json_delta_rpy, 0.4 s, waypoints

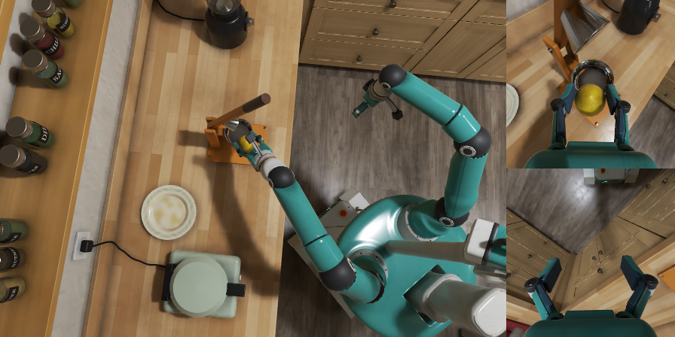R 524 -197 159, 0 0 -100, 0 100 0, 96. L 681 214 208, 76 -6 -64, -8 -100 0, 53. Camera 436 389 1373, 13 -12 -98, -63 -77 1

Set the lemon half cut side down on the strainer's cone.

{"right": {"position": {"x": -0.1, "y": 0.0, "z": 0.3}}, "left": {"position": {"x": 0.4, "y": -2.8, "z": -2.0}, "rotation": {"roll": -0.2, "pitch": 0.1, "yaw": -0.2}, "grip": 0.53}}
